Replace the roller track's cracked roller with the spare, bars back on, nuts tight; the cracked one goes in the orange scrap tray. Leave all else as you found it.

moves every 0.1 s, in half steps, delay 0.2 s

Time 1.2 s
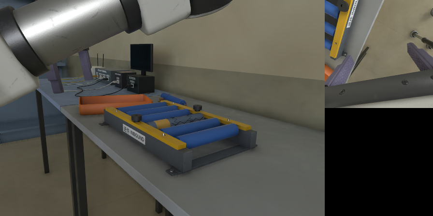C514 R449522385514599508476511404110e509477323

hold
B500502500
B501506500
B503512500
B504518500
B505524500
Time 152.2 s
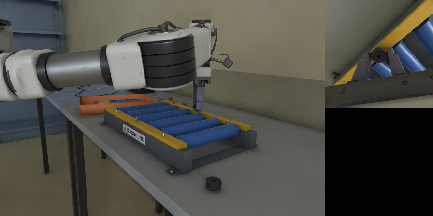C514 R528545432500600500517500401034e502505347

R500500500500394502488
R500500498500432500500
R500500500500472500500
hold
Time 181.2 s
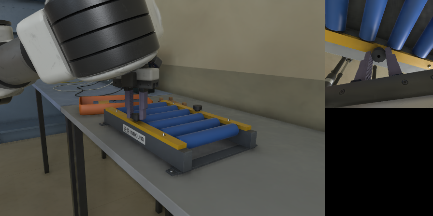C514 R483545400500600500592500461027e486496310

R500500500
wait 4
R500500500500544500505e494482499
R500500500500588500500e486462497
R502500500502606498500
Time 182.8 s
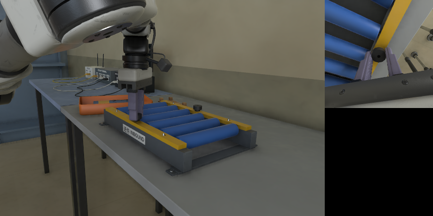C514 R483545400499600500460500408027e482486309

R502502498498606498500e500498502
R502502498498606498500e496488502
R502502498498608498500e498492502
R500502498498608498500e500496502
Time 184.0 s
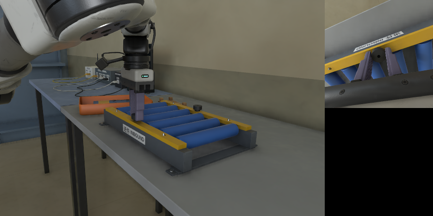C514 R483545400499600501463499593027e482486309

R500504498498608500500e502498504
R500504500498608500500e502494504
R500504500498608500500e506504505
R500504500498606500500
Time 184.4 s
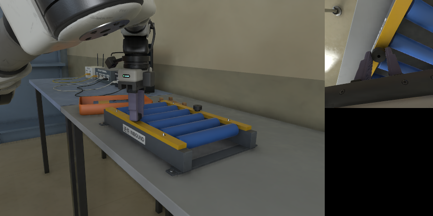C514 R483545400500600501540499592027e482486309

R500504500498600500510
R500504500498566500507
R500504500498520500500
R500504500498460500500
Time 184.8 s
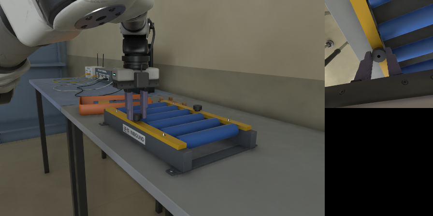C514 R483545400500600500591500541027e481483309

R500502500498412500500
R500500500500390502500e520548500
R500500500500388502500
R500500500498388500500
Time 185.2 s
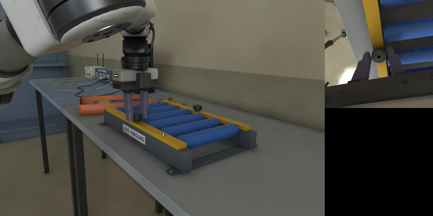C514 R483545400500600500570500571034e482486309

R500500502498388500500
R500500500500388502500e515546508
R500500500500388502500
R500500500500388500500e502508500
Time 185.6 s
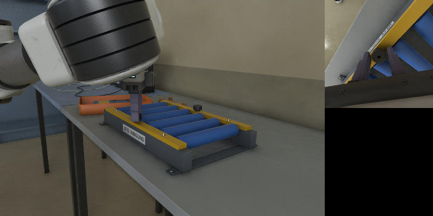C514 R483545400500600500496500600034e486496310

R500500502500388500500e500496502
R500500500498388500500e500494500
R500500500500388502500e500498502
R500500500500388502500e502506502
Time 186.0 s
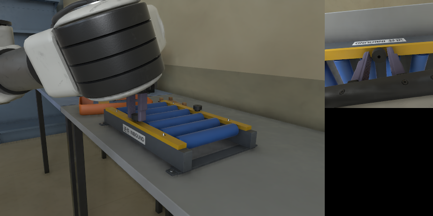C514 R483545400500600500424500565034e488500310

R500500500500388500500e500500500
R500500500500388500500e502506502
R500500498500388500500e496492498
R500500500500386500500e500500502
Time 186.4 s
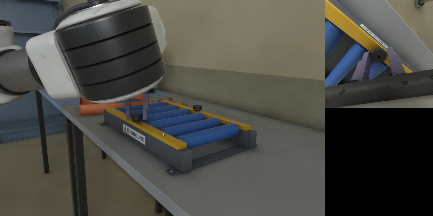C514 R483545400500600500401500489034e488501311

R500500500500388500500e496488498
R500500500500388502500e500500502
R500500500498388500500e500496498
R500500500500388500500e500500500
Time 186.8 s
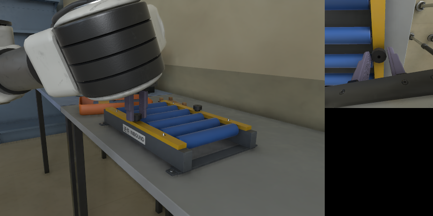C514 R483545400500600500440500420034e487500310

R500498500500388500500e502506502
R500500500500388502500e500500500
R500500500500386502500e502506502
R500500500500388500500e498496498
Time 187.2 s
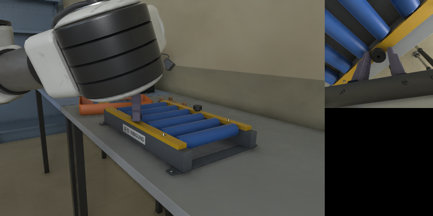C514 R483545400500600500518500402034e488501311

R500500500500388500500e500502500
R500500500500388500500
R500500500500394502488e511536509
R500500500500432500500
